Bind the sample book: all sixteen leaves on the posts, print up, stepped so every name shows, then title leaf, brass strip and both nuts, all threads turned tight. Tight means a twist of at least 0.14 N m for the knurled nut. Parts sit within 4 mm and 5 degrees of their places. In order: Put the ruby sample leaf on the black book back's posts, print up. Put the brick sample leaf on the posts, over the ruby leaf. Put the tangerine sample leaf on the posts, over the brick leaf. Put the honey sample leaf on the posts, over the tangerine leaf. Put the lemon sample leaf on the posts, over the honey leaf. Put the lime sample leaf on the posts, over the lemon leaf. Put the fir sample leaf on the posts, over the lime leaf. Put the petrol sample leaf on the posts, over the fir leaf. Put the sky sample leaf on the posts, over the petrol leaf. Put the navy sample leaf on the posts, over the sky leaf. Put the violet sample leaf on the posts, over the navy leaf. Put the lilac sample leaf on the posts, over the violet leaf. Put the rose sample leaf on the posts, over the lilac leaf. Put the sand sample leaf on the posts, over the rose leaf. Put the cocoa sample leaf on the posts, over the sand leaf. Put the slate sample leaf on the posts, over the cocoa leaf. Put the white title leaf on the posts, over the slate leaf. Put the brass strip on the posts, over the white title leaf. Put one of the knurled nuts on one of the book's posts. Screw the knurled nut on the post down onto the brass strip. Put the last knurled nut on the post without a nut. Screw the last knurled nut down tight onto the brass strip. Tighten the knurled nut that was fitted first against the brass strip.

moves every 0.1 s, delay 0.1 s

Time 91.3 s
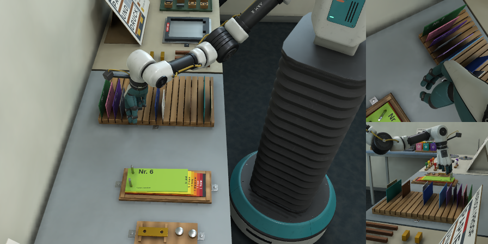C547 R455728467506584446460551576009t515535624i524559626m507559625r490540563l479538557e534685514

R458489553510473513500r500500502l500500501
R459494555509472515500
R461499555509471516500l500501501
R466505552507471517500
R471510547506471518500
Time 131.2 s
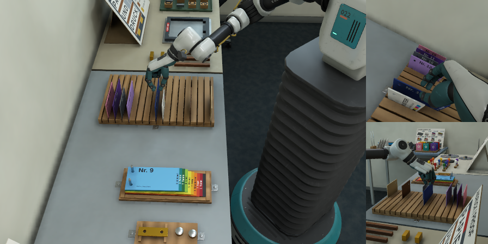C547 R476733511492596474400493504009t515534625i524559626m507559625r490540566l479539560e570685570

hold
hold
R501503499
R501507498
R500510498
R500509499
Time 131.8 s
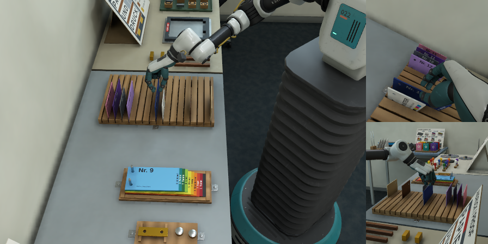C547 R475735510492596474400493505009t515534625i524559626m507559625r490540566l479539560e571687568

R501509499
R500506499
R500503499
hold
hold
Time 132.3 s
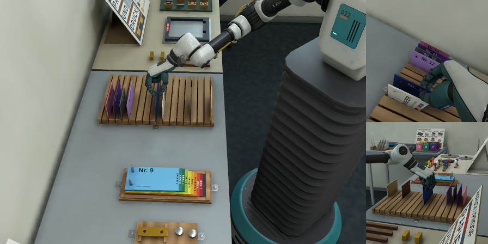C547 R475739510492596474400493504009t515534625i524559626m507559625r490540566l479539560e572690565

hold
Rt500506500i500494500m500495500
hold
Rt500507499i500493499m500495500
Rt500503499i499498499m499499500
R501494499t501510496i499495498m499497498r500500499l500500499
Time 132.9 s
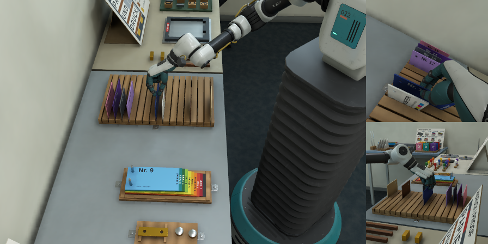C547 R475739510492596474400493504001t515539625i524554626m507554626r490540566l479539560e572690565

R501484499t502517493i498492497m499494496r500500497l500500497
R500473496500500499500t502521492i498490496m499491495l501500497
R500464491500500498500i497490496r500500497
R499460478500500498500r500500497l501501497
R499461461500500498500t502519492
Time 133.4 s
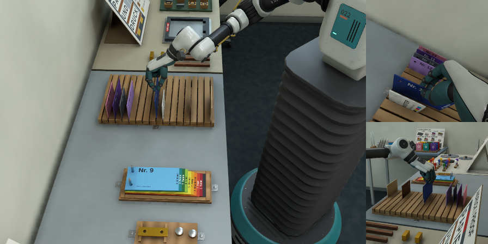C547 R475730509493596474400494505000t515541624i524554625m505554625r490540563l479539557e568684570

R498466448500503495500r500500497l500500498
R497472444500508492500r500501497l500500498
R497479447499515487500
R498487454497521480500
R499495460495525477500r500501498l500501499
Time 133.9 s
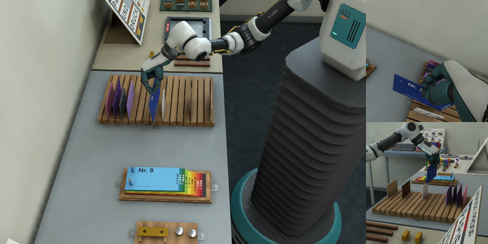C547 R474715486501596473401506516000t514541624i523554626m505554625r490540558l479540553e560700535

R499499464493527476500
R500503464491527477500
R501505464489527478500r499501499l500501499
R502509464487526479500
R502512464485526480500
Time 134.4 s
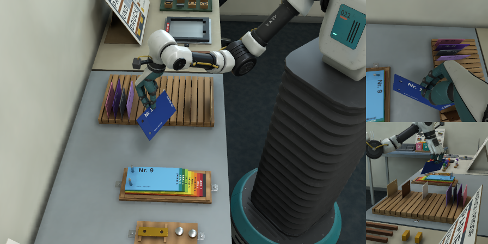C547 R474715465523585453430548552000t514541624i523554626m505554625r490542557l479541552e550694503

R502516465483527482500
R503518466481527484500
R503521468479527485500
R504523469478526487500
R504525472477526490500
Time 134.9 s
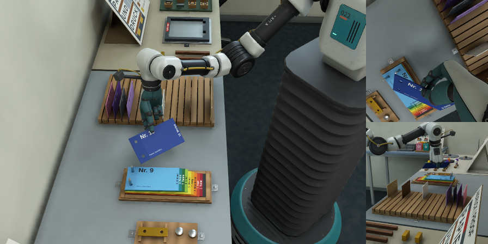C547 R474723446516558420477581554000t514541624i523554626m505554625r490542556l478542551e548691499

R504525475476526492500
R504524479477524494500
R504521483479521497500
R503517488483517499500
R503513493487513500500
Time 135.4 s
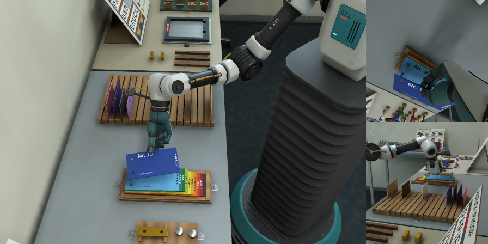C547 R474735432483521404507598520000t514541624i523554626m505554625r490542556l478542551e557699504

R502508496491509501500
hold
Rt502518493i498489496r500501499
R501498500500500500500
hold
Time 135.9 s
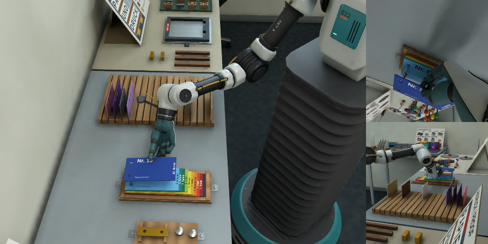C547 R474738430470508405508599506000t514541624i524554626m505554625r490542556l478542551e562703505

hold
R501502500500501501500
R500505500500502501500
R501507500
R501505500
